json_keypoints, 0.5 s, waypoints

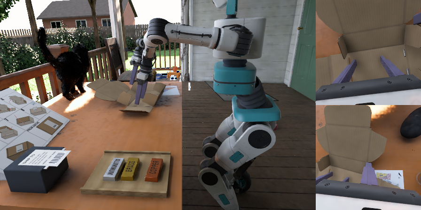R 649 -111 73, 25 25 -94, 10 -97 -23, 0. L 545 41 17, 26 1 -97, 3 -100 0, 92. Base. Camera 127 1146 413, 25 -90 -35, -97 -25 -5
{"right": {"points": [618.9, -140.7, 185.6, 647.7, -101.1, 75.6, 649.7, -120.4, 71.0]}, "left": {"points": [513.3, 39.9, 133.2, 546.2, -15.4, 17.4, 543.0, 96.9, 17.3]}, "base": [0.0, 0.0, 0.000]}

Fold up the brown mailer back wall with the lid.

{"right": {"points": [557.4, -137.5, 195.0, 593.4, -97.5, 87.3, 596.0, -116.9, 82.8]}, "left": {"points": [513.9, 40.1, 120.6, 547.2, -14.9, 4.7, 543.1, 97.3, 4.7]}, "base": [-0.1, -0.1, 0.000]}
